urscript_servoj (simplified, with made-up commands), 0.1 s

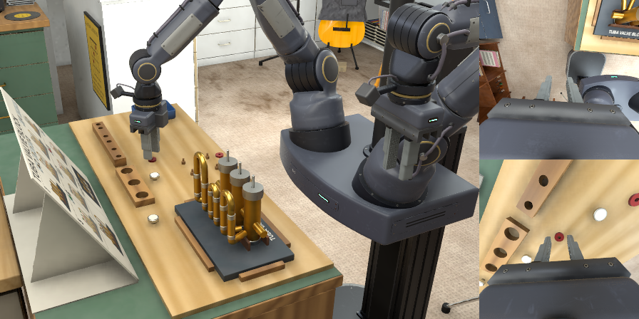R joints -22 40 -37 96 4 47 35, 488 -254 900, 0 0 -100, -71 -71 0, 32. L joints -27 -21 -31 106 -30 91 -3, 267 377 1124, -1 0 -100, 0 -100 0, 29. Torso joints 512. Base. Camera 856 996 1583, -39 -79 -48, -90 44 1
right: servoj([-0.3867, 0.6983, -0.6520, 1.6785, 0.0732, 0.8283, 0.6051])
right: rq_move(181)
left: servoj([-0.4774, -0.3582, -0.5390, 1.8466, -0.5310, 1.5936, -0.0496])
left: rq_move(188)
set_torso([0.512])
set_base([0.000, 0.000, 0.0000])

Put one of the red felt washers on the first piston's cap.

right: servoj([-0.3690, 0.7172, -0.6420, 1.6854, 0.0808, 0.7985, 0.5968])
